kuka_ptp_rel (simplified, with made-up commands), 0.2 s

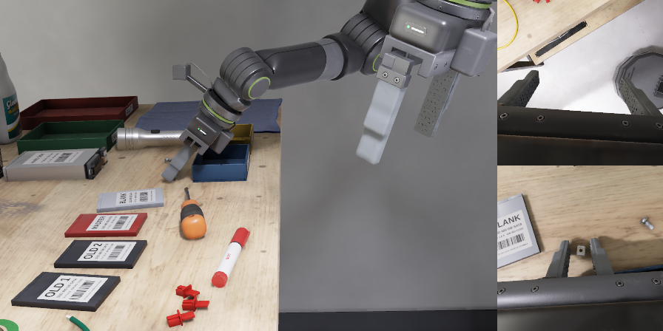R joints 3 32 88 -1 -66 -123, 497 -535 17, 41 -49 -77, -77 -64 0, 27. L joints 45 -13 79 10 -110 123, 598 -6 191, 10 -31 -95, -98 -18 -4, 110. Torso joints 890. Camera 1096 345 356, -63 -72 -30, -74 67 -5

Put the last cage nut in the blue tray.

R: PTP_REL {A1 0.17, A2 -0.12, A3 -0.74, A4 -0.09, A5 0.56, A6 -0.05}
L: PTP_REL {A1 0.04, A2 0.01, A3 -0.09, A4 0.01, A5 0.05, A6 0.01}
